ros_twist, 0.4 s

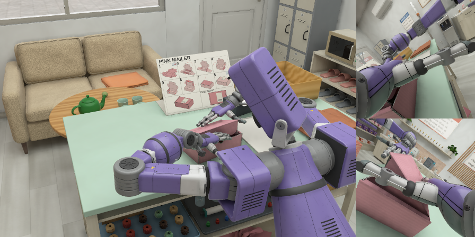R 613 -23 868, -4 28 -96, -13 95 29, 96, tips 122 1 31, 26 144 97, 4 151 104, -13 82 122. L 430 79 868, 14 -32 -94, -34 87 -35, 96, tips 122 -1 32, 26 -141 100, 4 -150 105, -18 -141 101. Base. Camera -591 642 1679, 81 -32 -48, -37 -93 -1

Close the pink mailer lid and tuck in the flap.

right_twist: {linear: {x: 0.002, y: 0.000, z: -0.031}, angular: {x: 0.00, y: 0.00, z: 0.00}}
right_gripper: {position: 0.096}
right_thumb: {thumb_x: 0.000, thumb_y: 0.000, thumb_z: 0.000}
right_index: {index_x: 0.002, index_y: -0.003, index_z: 0.004}
right_middle: {middle_x: 0.000, middle_y: 0.000, middle_z: 0.000}
right_ring: {ring_x: 0.001, ring_y: -0.009, ring_z: -0.006}
left_twist: {linear: {x: -0.014, y: -0.002, z: -0.032}, angular: {x: 0.00, y: 0.00, z: 0.00}}
left_gripper: {position: 0.096}
left_thumb: {thumb_x: 0.000, thumb_y: 0.000, thumb_z: 0.000}
left_index: {index_x: 0.000, index_y: 0.000, index_z: 0.000}
left_middle: {middle_x: 0.000, middle_y: 0.000, middle_z: 0.000}
left_ring: {ring_x: 0.009, ring_y: -0.011, ring_z: -0.014}
cmd_vel: {linear: {x: 0.000, y: 0.000}, angular: {z: 0.000}}
